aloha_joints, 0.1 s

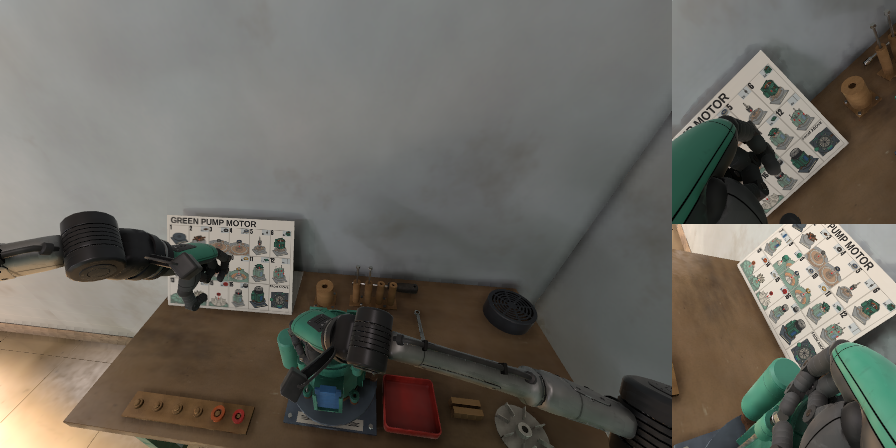R joints 48 29 -78 119 30 -62 45, 336 99 211, -3 16 -99, 71 70 9, 0, tips 17 34 106, 19 54 108, 7 45 65, -10 42 58, -22 41 53. L joints 17 99 -24 137 63 -49 48, 388 280 317, 1 -1 -100, -99 15 -1, 21, tips 17 -22 106, 17 -72 107, 7 -43 74, -10 -40 66, -21 -39 60. Torso joints 376. Base. Camera 97 9 692, 82 9 -57, 11 -99 0
[0.291, 1.729, -0.421, 2.383, 1.095, -0.854, 0.833, 0.22, 0.017, -0.022, 0.106, 0.017, -0.072, 0.107, 0.007, -0.043, 0.074, -0.010, -0.040, 0.066, -0.021, -0.039, 0.060, 0.845, 0.503, -1.358, 2.084, 0.521, -1.079, 0.794, 0.00, 0.017, 0.034, 0.106, 0.019, 0.054, 0.108, 0.007, 0.045, 0.065, -0.010, 0.042, 0.058, -0.022, 0.041, 0.053, 0.376, 0.000, 0.000, 0.000]

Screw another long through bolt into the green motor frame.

[0.291, 1.731, -0.423, 2.383, 1.096, -0.851, 0.833, 0.22, 0.016, -0.022, 0.106, 0.017, -0.072, 0.107, 0.007, -0.044, 0.073, -0.010, -0.040, 0.065, -0.021, -0.040, 0.059, 0.845, 0.500, -1.359, 2.082, 0.519, -1.079, 0.795, 0.03, 0.017, 0.032, 0.106, 0.019, 0.056, 0.108, 0.007, 0.045, 0.065, -0.010, 0.042, 0.058, -0.022, 0.041, 0.053, 0.376, 0.000, 0.000, 0.000]
